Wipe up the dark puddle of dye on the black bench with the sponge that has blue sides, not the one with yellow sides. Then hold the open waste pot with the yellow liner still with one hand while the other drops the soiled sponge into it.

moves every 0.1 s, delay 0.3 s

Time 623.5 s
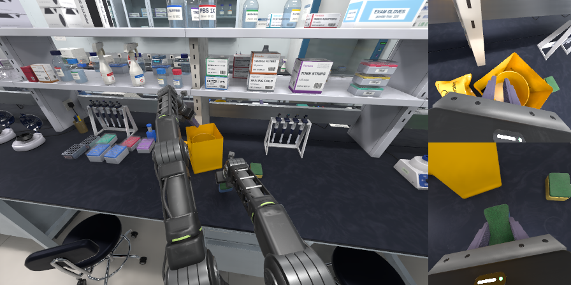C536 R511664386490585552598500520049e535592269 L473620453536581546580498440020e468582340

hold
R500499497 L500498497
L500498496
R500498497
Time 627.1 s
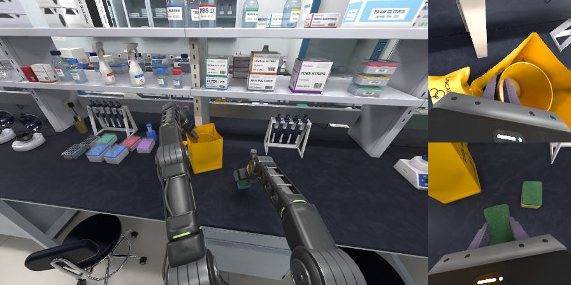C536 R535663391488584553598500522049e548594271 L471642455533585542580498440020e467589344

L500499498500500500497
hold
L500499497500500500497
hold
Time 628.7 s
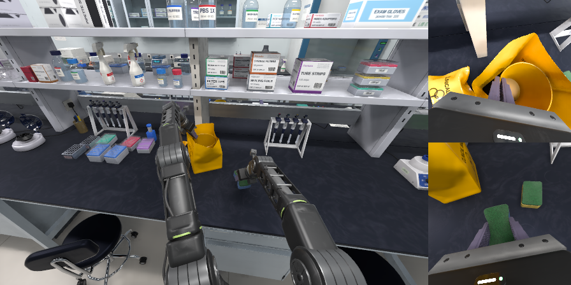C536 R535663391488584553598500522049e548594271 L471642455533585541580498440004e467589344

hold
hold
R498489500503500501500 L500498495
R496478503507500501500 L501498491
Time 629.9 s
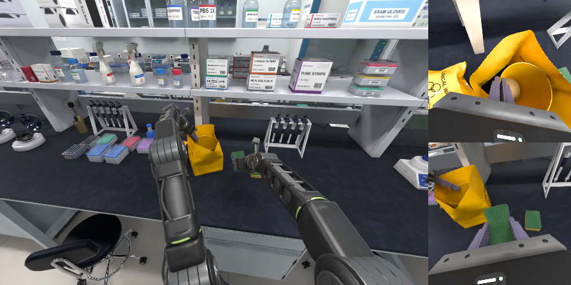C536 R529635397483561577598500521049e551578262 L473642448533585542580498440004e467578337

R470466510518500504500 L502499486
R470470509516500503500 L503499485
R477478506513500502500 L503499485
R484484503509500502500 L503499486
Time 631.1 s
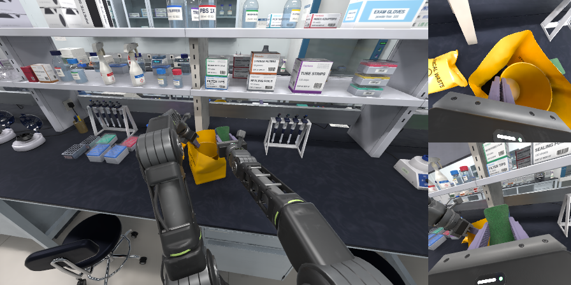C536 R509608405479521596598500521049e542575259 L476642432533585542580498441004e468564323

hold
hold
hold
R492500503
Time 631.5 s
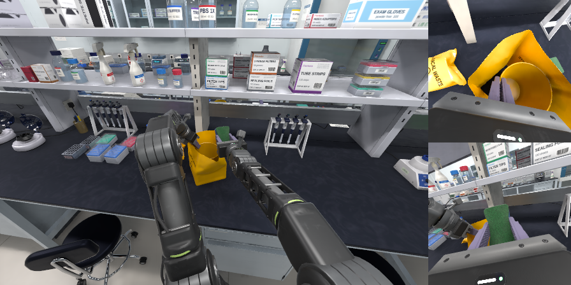C536 R509608405479521596598500521049e542575259 L476642431533585541580498440004e468563322

R485502509501499500500
R480504513
R480505515502500501500
R478504515
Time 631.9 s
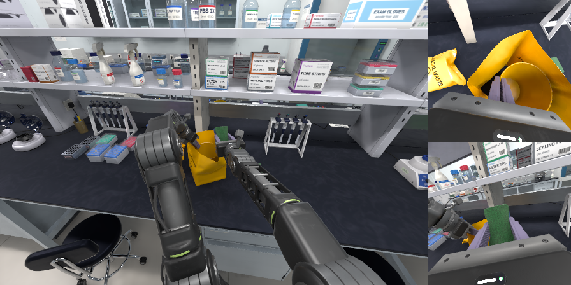C536 R507608407479521596598500522049e540576260 L476642431533585541580498440004e468563322

R479505514502500500500
R482507510
R489510506
R494511503502500500500
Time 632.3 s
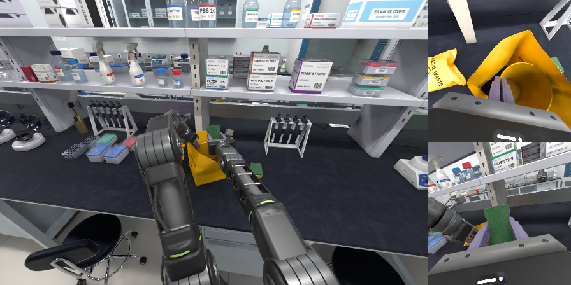C536 R498611414478519596598500522049e533587266 L476642431533585541580497440004e468563322

R497512503
R498514503
R498514502
R498512502501500501500
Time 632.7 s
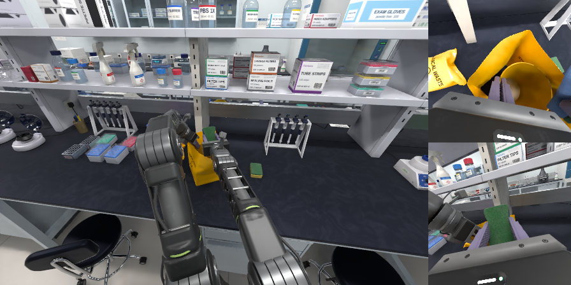C536 R493616418478517596597500522049e528597269 L476642431533585541580498440004e468563322

R498510501
R499507499
hold
L500499498
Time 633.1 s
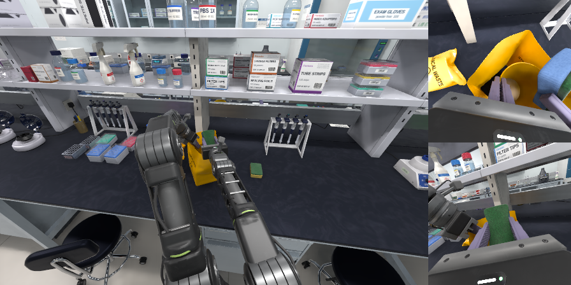C536 R492622420478516596598500522049e527605271 L476642431533585541580498440004e468563322

hold
hold
hold
hold
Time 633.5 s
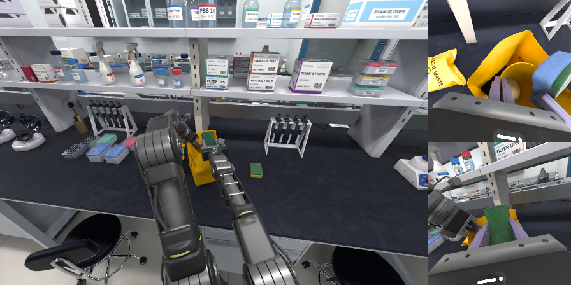C536 R492623420478516596598500522049e527607272 L476642431533585541580498440004e468563322

R501498497
hold
hold
hold
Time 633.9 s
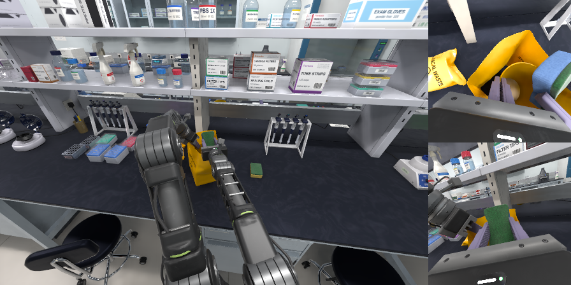C536 R492623420478516596598500522049e527607272 L476642431533585541580498440004e468563322

R500499498500500500526
hold
hold
hold
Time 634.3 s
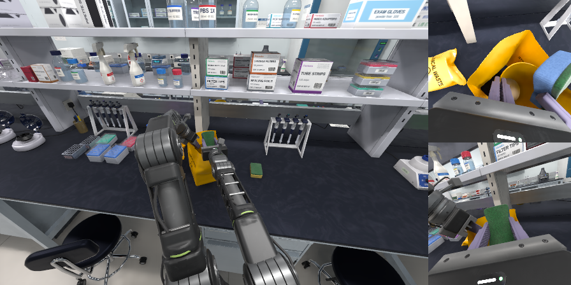C536 R492623420478516596598500522049e527606272 L476642431533585541580498440004e468563322

R501499497
hold
hold
hold
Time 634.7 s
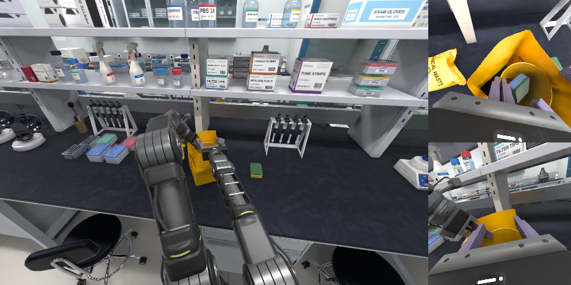C536 R492623420478516596598500522075e527607272 L476642431533585541580498440004e468563322

hold
hold
hold
R506496493 L499499503
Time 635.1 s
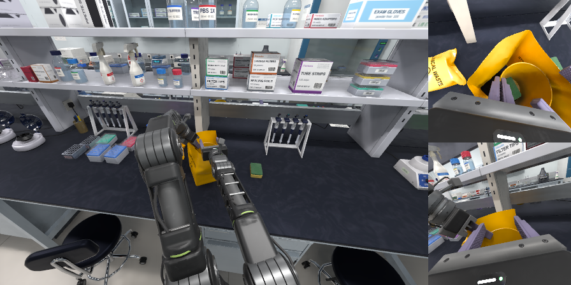C536 R492623420478516596598500522075e527606272 L476642431533585541580498440004e468563322

R513492488 L498499507
R521488482 L498499510
R527487477499501499535 L497499511
R534488474496503499500 L497499512
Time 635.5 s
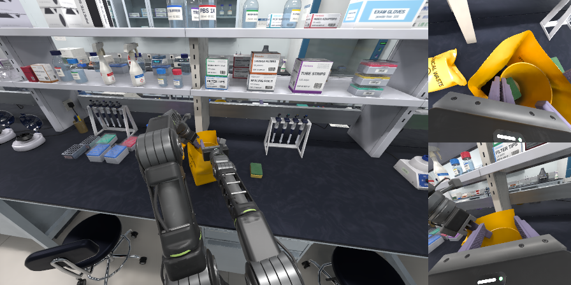C536 R494622418478516596598500522075e528603271 L476642432533585541580497440004e468563322

R538490475494505499500 L497499513
R542491476494506499500 L497499513
R542491476494506499500 L497498513
R540492477494505499500 L497498513
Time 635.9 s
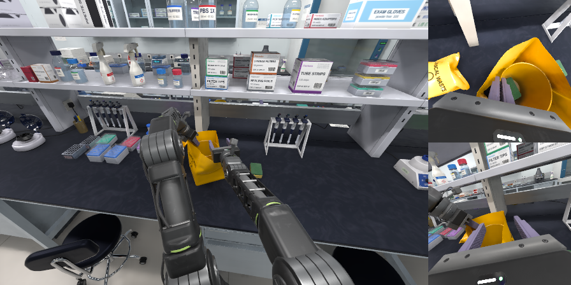C536 R507618409481519596598500519077e536583264 L475642438533585541580497440004e468567327

R536492479495505499500 L497499513
R527494484496504499500 L497499512
R517496490497503500500 L496499513
R509498495 L497499513
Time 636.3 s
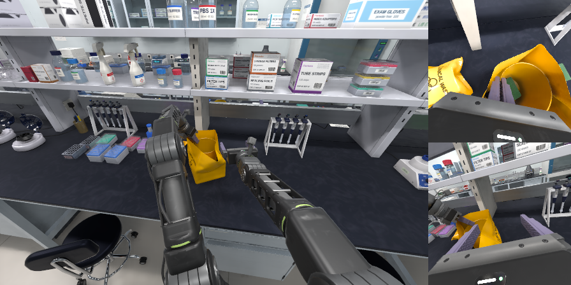C536 R524614399489527596599500511110e542570255 L474642444533585541580497440004e467572333

L497498513
L497498512
L497498511
R500499498 L498499509
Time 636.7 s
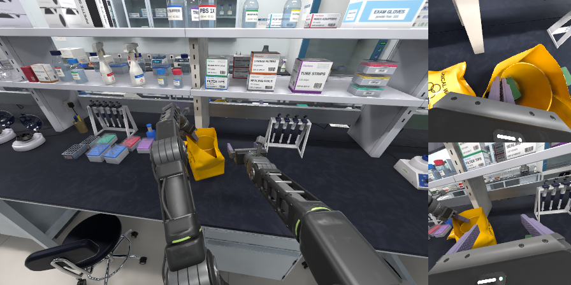C536 R530613396492530595600500508110e544566251 L472642450533585541580497440004e467579338

L498499506
hold
hold
hold
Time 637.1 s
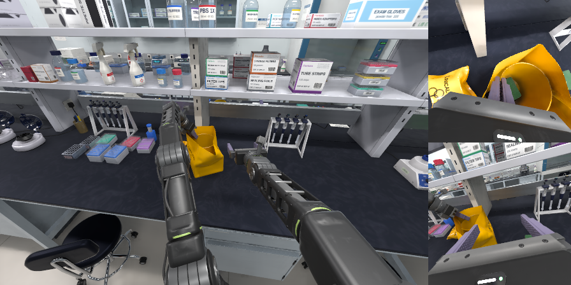C536 R530613396492531595600500508110e543566250 L471642455533585541580497440004e468588344

L500498499501500500500
hold
R499499499
L500499498
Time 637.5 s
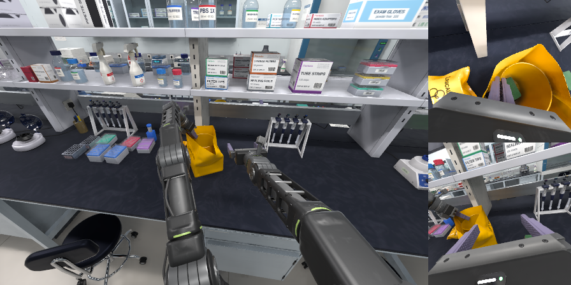C536 R530613396492530595600500508110e543566250 L471642455533585541580498440004e468590345

R500499499
hold
hold
L500499498501500500513
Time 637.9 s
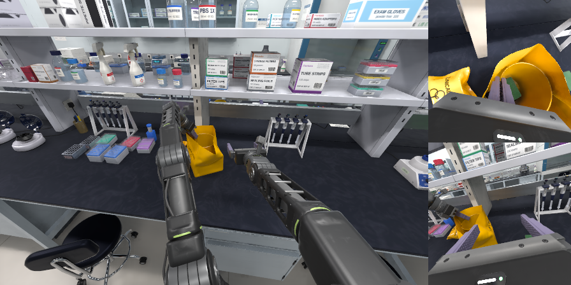C536 R530613396492531595600500508110e543566251 L471642456533585541580498440004e468590345

hold
hold
hold
hold
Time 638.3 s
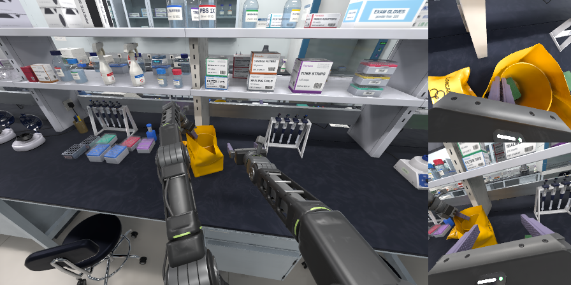C536 R530613396492531595600500508110e543566251 L471642456533584542580498440004e467589344

hold
L500497498
L500491498
L501483498
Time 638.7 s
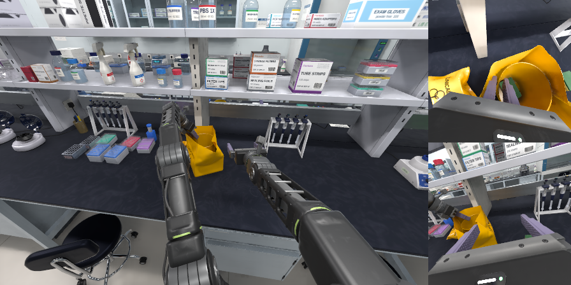C536 R530613396492531595600500508110e543566251 L471642456533584542580498440017e467589344

L503476496501499500500
L505472495503499499500
L505466494504500498500
L505463493504500497540
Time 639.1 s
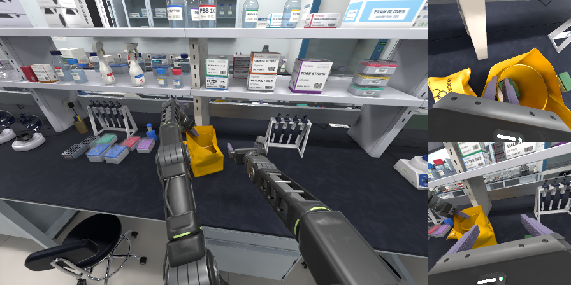C536 R530613396492531595600500508110e543566251 L471638455533584542580498440017e468589344

L504461489504500497540
L504460484504500497540
L503463476502500498540
L503468471500500499540
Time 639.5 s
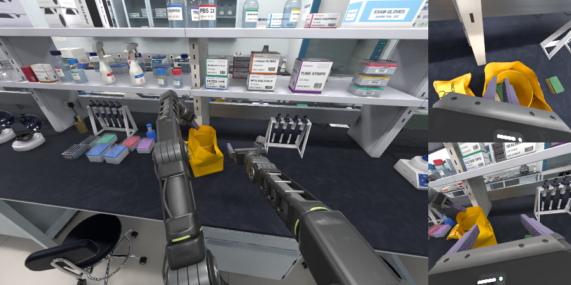C536 R530613396492531595600500508110e543566251 L474623453536581547581499441017e468582340

L503476475500501500540
L502484483500501500540
L501493491499500500540
L500497496499500500540
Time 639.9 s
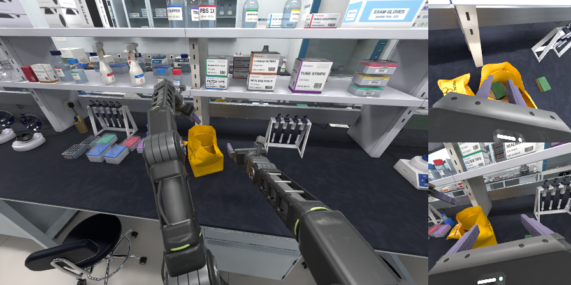C536 R530613396492530595600500508110e543566251 L475608444537578550581499441041e468569329

L500499498500500500540
L500499498500500500537
hold
hold
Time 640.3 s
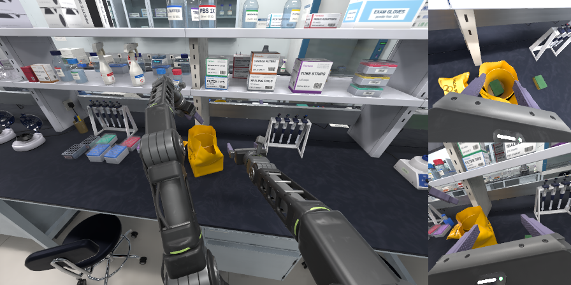C536 R530613396492531595600500508110e543566251 L475606441537579549581499441077e468566326

hold
hold
hold
hold
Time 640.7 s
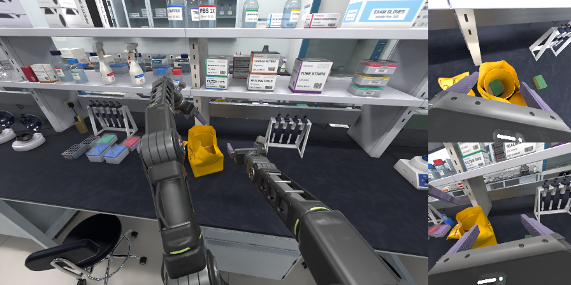C536 R530613396492531595600500508110e543566251 L475606441537579549581499441110e468566326

hold
hold
hold
hold
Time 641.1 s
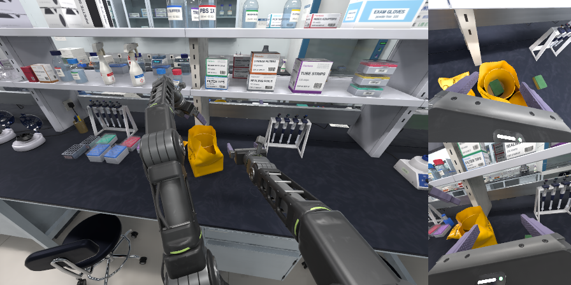C536 R530613396492531595600500508110e543566251 L475606441537579549581499441110e468566326

hold
hold
hold
hold
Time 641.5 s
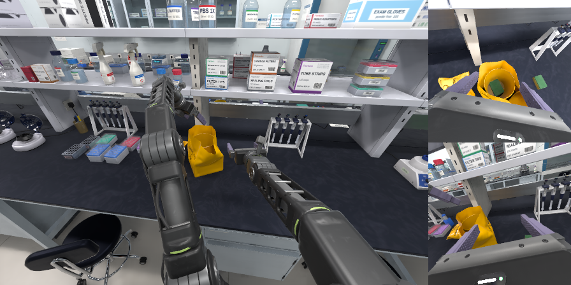C536 R530613396492531595600500508110e543566251 L475606441537579549581499441110e468566326

hold
hold
hold
hold
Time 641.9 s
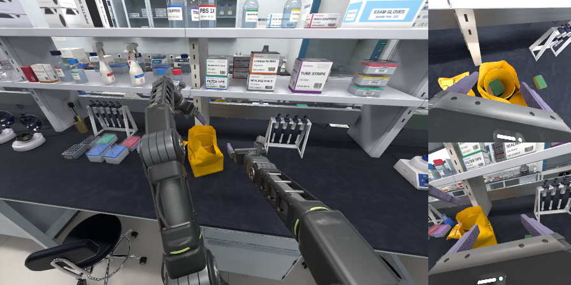C536 R530613396492531595600500508110e543566251 L475606441537579549581499441110e468566326

hold
hold
hold
hold
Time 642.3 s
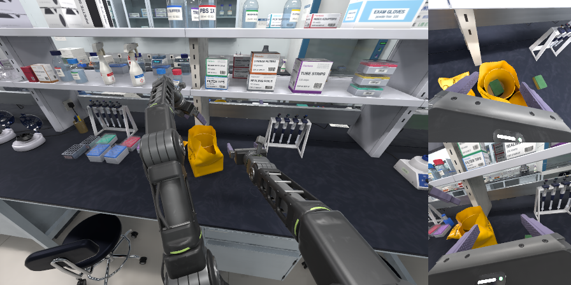C536 R530613396492531595600500508110e543566251 L475606441537579549581499441110e468566326

done
